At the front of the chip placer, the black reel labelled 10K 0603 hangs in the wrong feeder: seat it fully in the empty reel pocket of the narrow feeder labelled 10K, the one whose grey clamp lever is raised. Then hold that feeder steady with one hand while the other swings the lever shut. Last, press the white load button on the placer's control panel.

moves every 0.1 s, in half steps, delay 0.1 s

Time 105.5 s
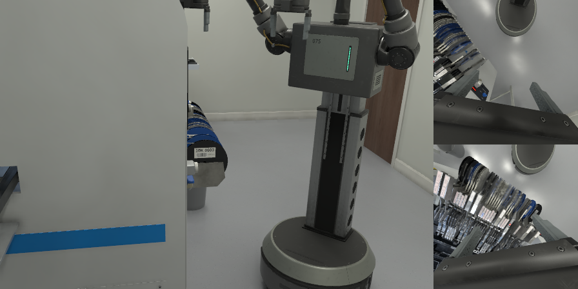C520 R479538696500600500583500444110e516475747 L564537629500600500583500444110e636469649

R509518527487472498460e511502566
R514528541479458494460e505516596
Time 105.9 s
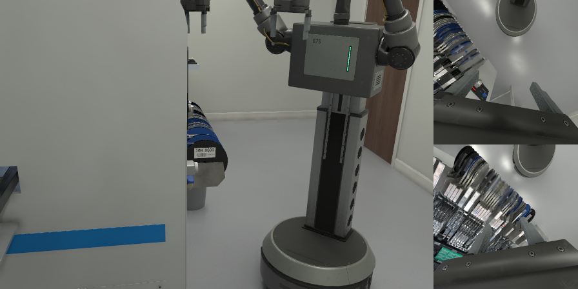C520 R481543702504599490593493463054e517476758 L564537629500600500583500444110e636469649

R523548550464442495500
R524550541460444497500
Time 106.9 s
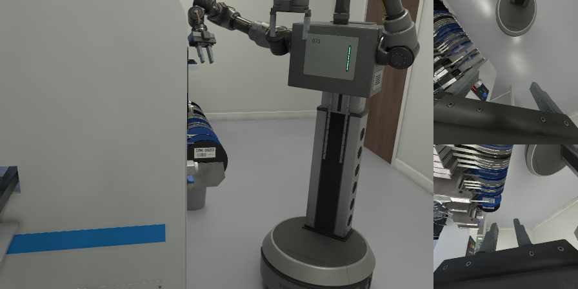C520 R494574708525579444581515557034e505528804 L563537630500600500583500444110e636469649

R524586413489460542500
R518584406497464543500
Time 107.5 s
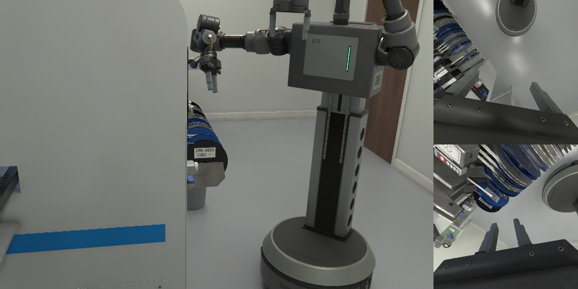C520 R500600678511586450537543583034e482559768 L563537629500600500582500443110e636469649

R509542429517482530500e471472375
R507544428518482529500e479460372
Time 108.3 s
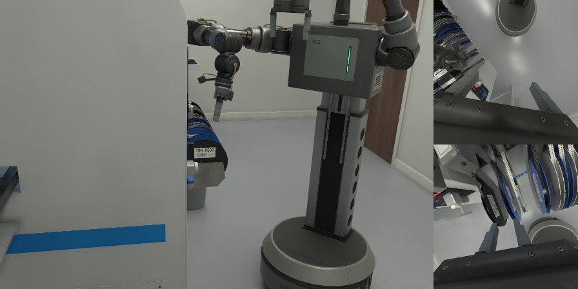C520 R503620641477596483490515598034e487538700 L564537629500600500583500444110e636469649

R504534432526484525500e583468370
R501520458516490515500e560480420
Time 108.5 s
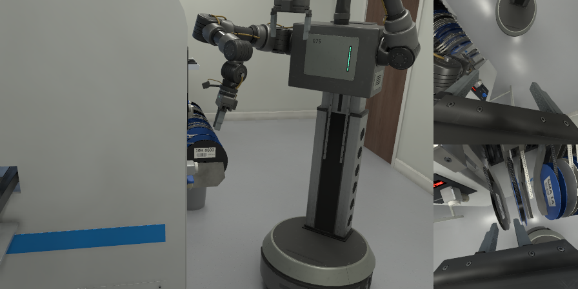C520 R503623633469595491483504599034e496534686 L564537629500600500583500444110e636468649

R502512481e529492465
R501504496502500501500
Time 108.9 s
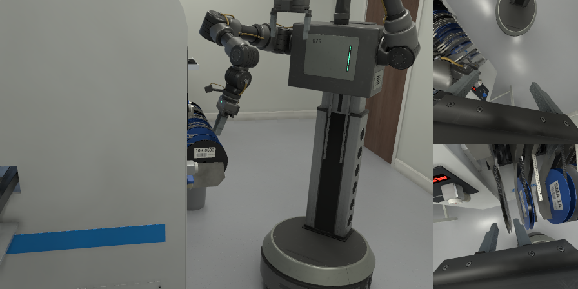C520 R503624631466594494482500598034e500533681 L564537629500600500583500444110e636469649

hold
hold
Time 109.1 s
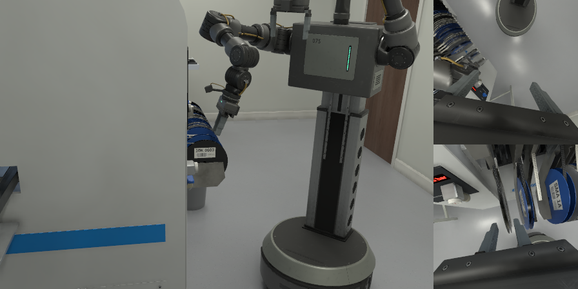C520 R503625631466594494482500598034e500533681 L564537629500600500583500444110e636469649

hold
R497508500
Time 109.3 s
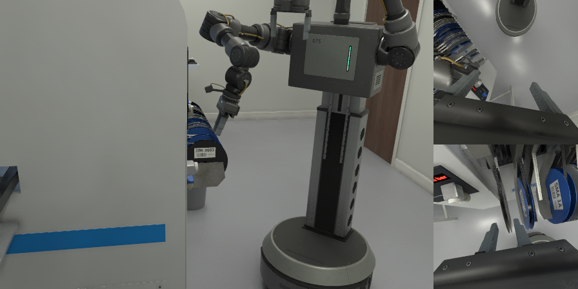C520 R504625631466594494482500598034e500533681 L564537629500600500583500444110e636469649

R494516501e502502497
R488530499e505502494
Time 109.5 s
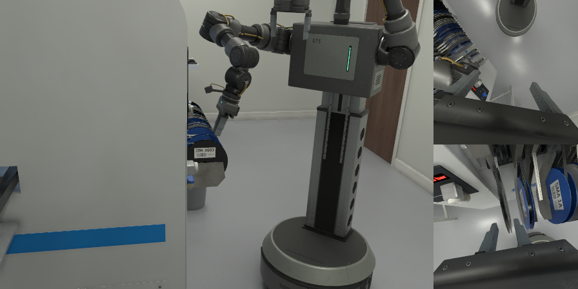C520 R503626631466594494482500598034e500534681 L564537629500600500583500444110e636469649

R484540498e502512494
R482548497e499524494
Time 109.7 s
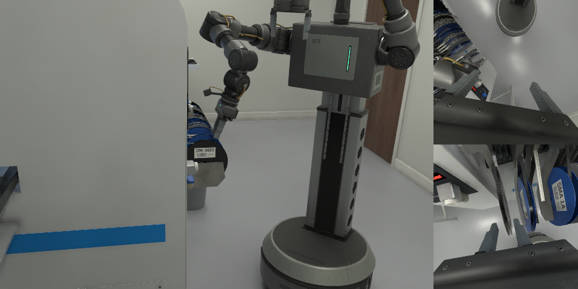C520 R502629631466594494482500598034e500534681 L564537629500600500583500444110e636469649

R483550500500500500494
R484544498
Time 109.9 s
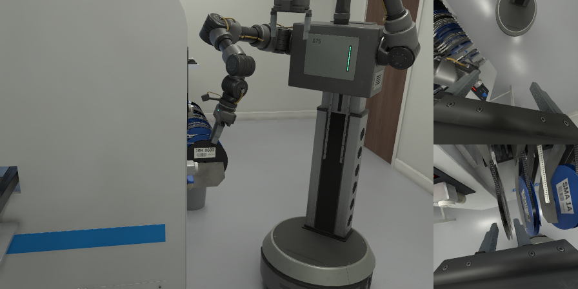C520 R500634630466594494482500598034e500536680 L564537629500600500583500444110e636469649

R486538499
R491526498500500500494
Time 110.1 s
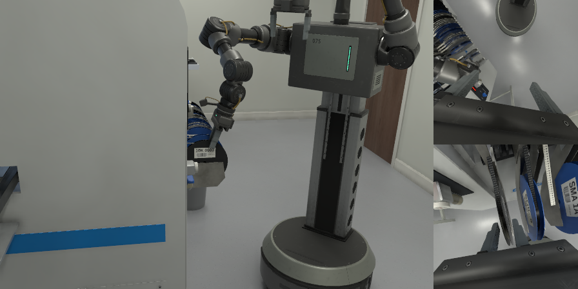C520 R499638630466594494482500598028e500539680 L564537629500600500583500444110e636469649

R496514499
R498504499499500502494
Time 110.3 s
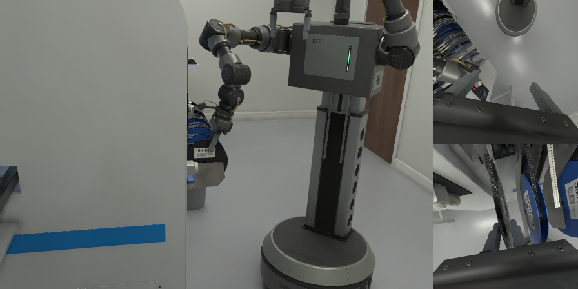C520 R498641630466594494482499598022e500542680 L564537629500600500583500444110e636469649

hold
R500500500500500500494
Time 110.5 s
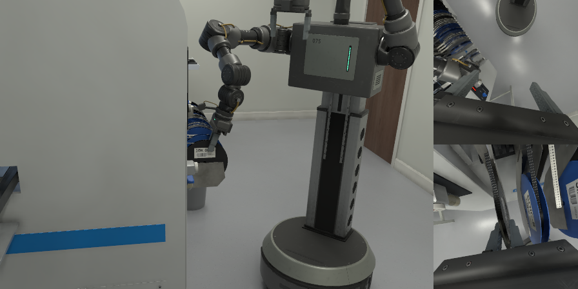C520 R498641630466594494482500598016e500542680 L564537629500600500583500444110e636469649

hold
R500500500500500500497
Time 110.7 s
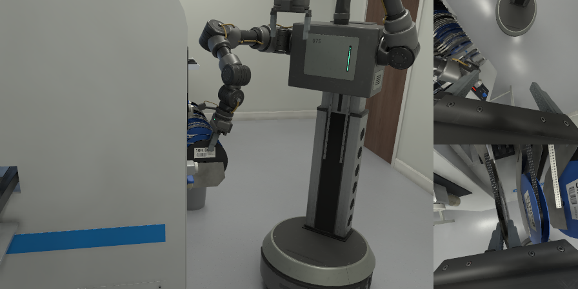C520 R497641630466594494482500598010e500542680 L564537629500600500583500444110e636469649

hold
R500498500500500500497
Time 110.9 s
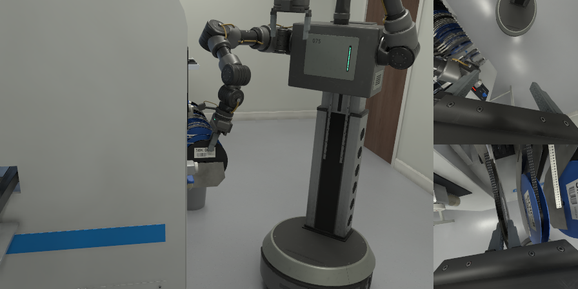C520 R498641630466594494482500598010e500542680 L564537629500600500583500444110e636469649

R503494500
R504484501
R509466502
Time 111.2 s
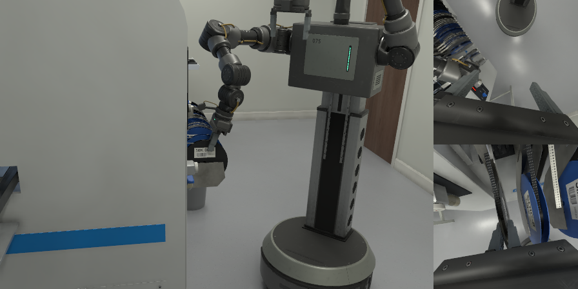C520 R498640630466594494482500598009e500541680 L564537629500600500583500444110e636469649

R513446502
R519426504
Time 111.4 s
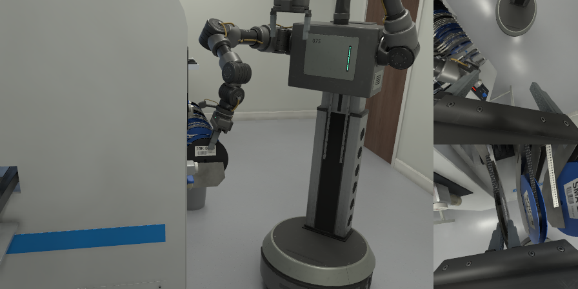C520 R498638630466594494482500598009e500540680 L563537629500600500583500444110e636469649

R525410504e507434510
R528398509e518406513
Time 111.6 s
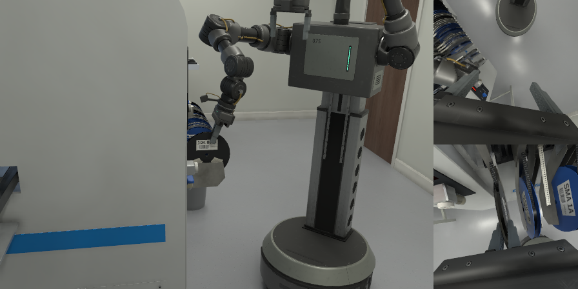C520 R500631631466594494482500598009e500536681 L564537629500600500583500444110e636469649

R530394517e521398518
R528394529500500500500e524394528
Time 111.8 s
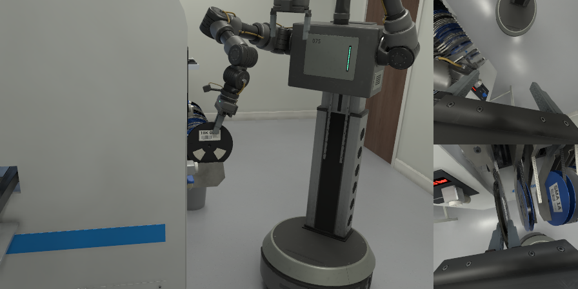C520 R503621631466594494482500598009e501527682 L563537629500600500583500444110e636469649

R528398539e521398538
R523408553e523400550
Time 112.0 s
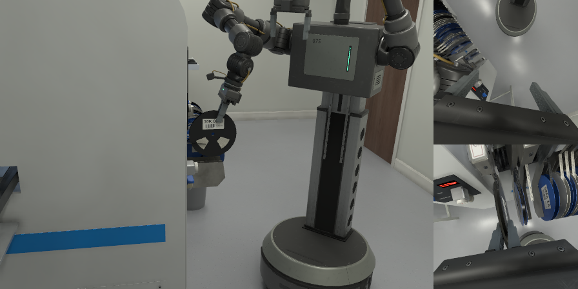C520 R506608635466594493482500598009e505512687 L564537629500600500583500444110e636469649

R515424566e510418560
R503450575e493446565
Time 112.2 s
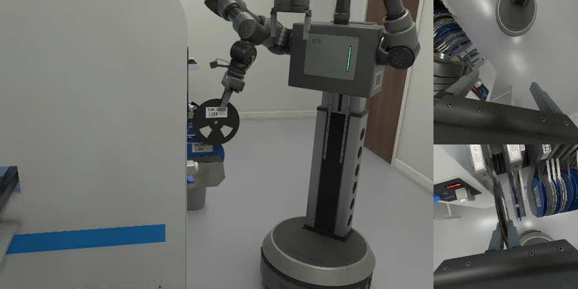C520 R508601638466594493482500598009e506507689 L564537629500600500583500444110e636469649

R490482573
R478518556
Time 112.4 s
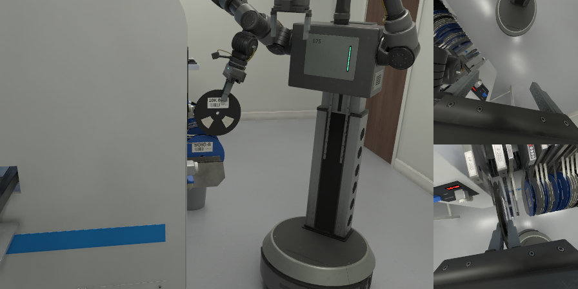C520 R509595646466594493482500598009e505500696 L564537629500600500583500444110e636469649

R469546527
R468562506
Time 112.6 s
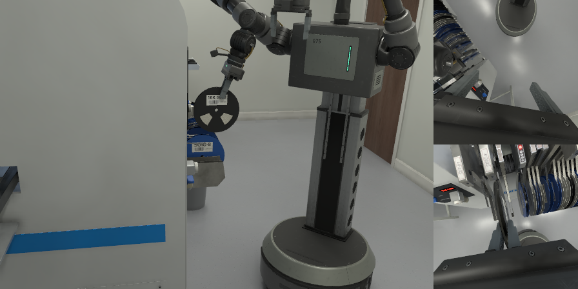C520 R506597653466594493482500598009e501503701 L564537630500600500583500444110e636469649

R475562493
R483550492
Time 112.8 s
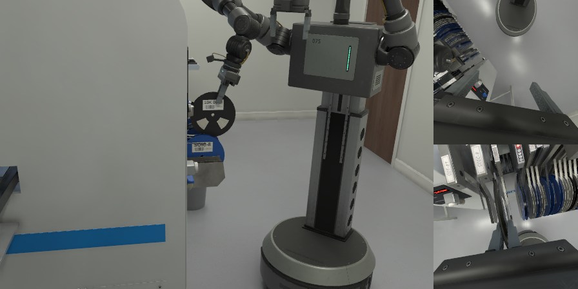C520 R503604653467594494482500598009e498508700 L563537629500600500583500444110e636469649

R492538497
R497530500
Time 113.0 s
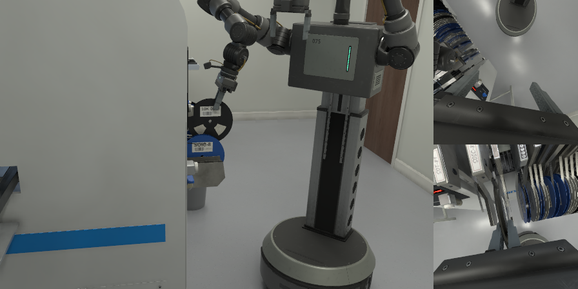C520 R501608652467594494482500598009e498510699 L563537629500600500583500444110e636469649

R498528499
R498524499
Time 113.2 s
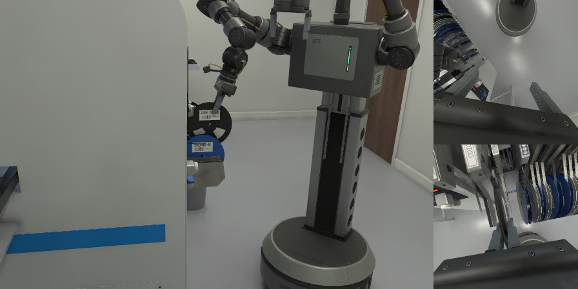C520 R501611652466594494482500598009e497512698 L564537629500600500583500444110e636469649

R498516499
R500508500
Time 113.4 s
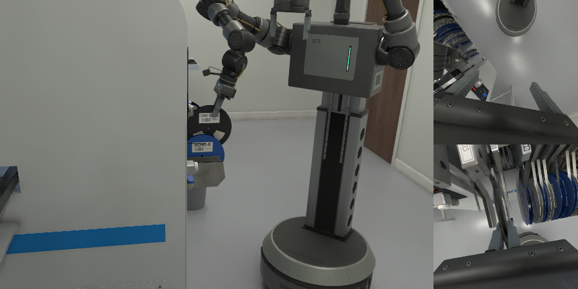C520 R501614652466594494482500598009e496514697 L564537629500600500583500444110e636469649

R500502500
hold
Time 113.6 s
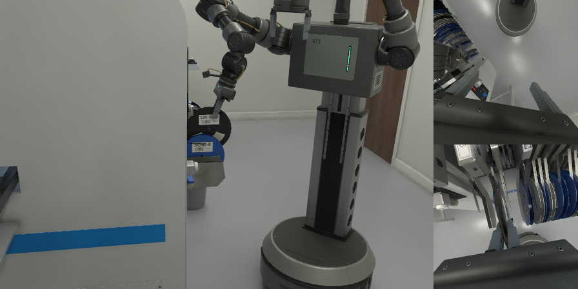C520 R501615652466594494482500598009e496515697 L563537629500600500583500444110e636469649

hold
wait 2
R499500504
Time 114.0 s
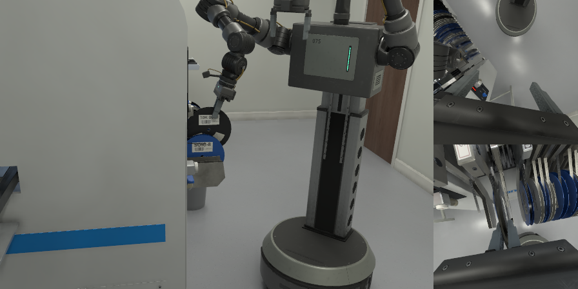C520 R501615652466594494482500598009e496515696 L564537629500600500583500444110e636469649

R498500509
R496502512
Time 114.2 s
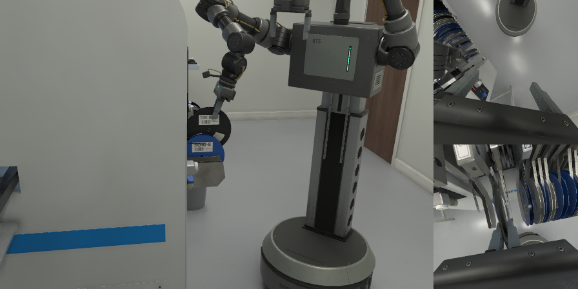C520 R500616652466594494482500598009e496515697 L564537629500600500583500444110e636469649

R495502514
R496506512
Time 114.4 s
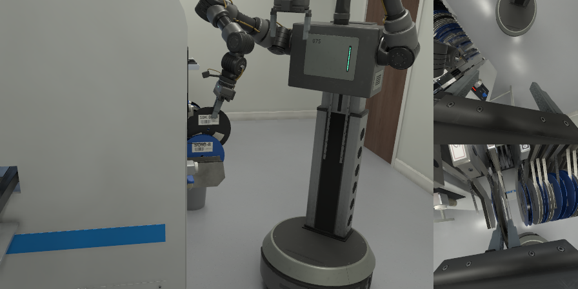C520 R500616654466594494482500598009e495515698 L564537629500600500583500444110e636469649

R497508508
R499510504
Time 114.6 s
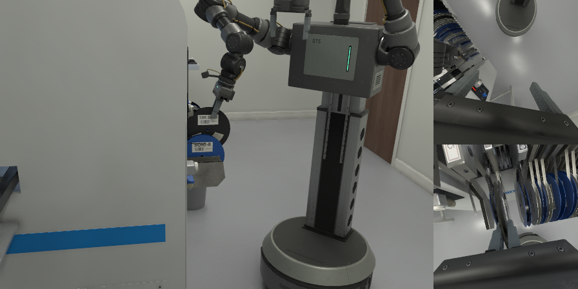C520 R500616654466594494482500598009e495515699 L564537629500600500583500444110e636469649

R500510500
R500512500
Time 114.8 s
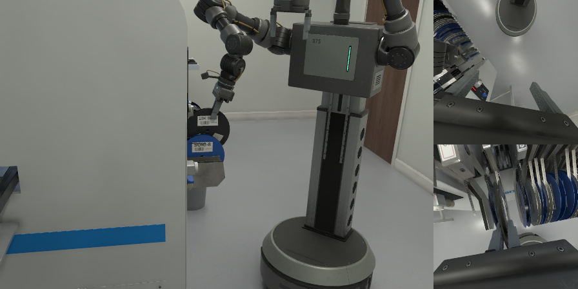C520 R499618655466594494482500598009e494517698 L564537629500600500583500444110e636469649

R500512500
R500508500
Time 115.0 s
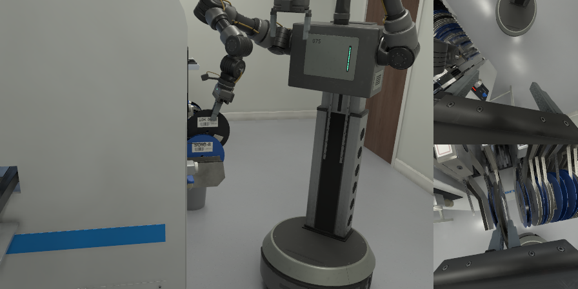C520 R499619655466594494482500598009e494517698 L564537629500600500583500444110e636469649

R500510500
hold
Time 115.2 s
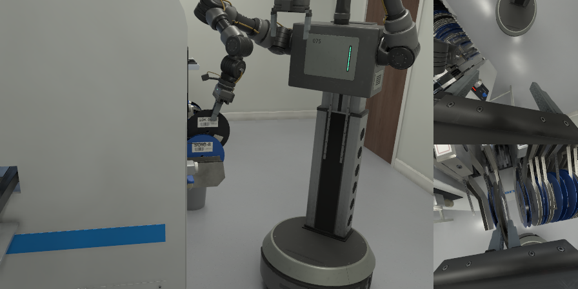C520 R500619655466594494482500598009e494518698 L564537630500600500583500444110e636469649

hold
hold
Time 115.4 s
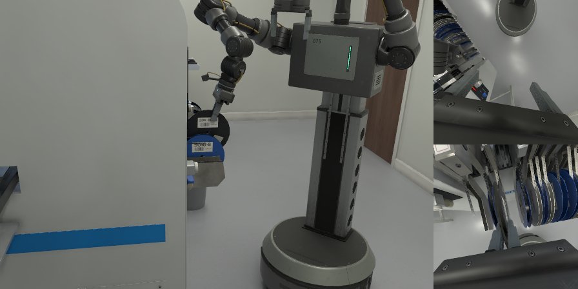C520 R499619655466594494482500598009e494518698 L564537629500600500583500444110e636469649

hold
hold
R500502500
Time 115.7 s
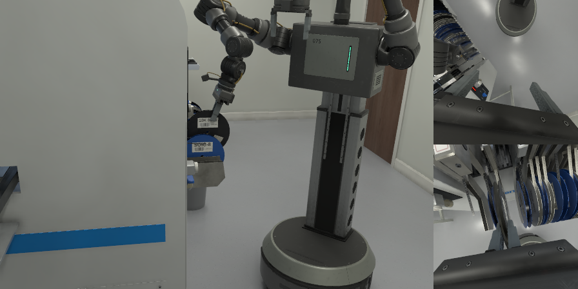C520 R499619655466594494482500598009e494518698 L564537629500600500583500444110e636469649

R500498500
R500494500
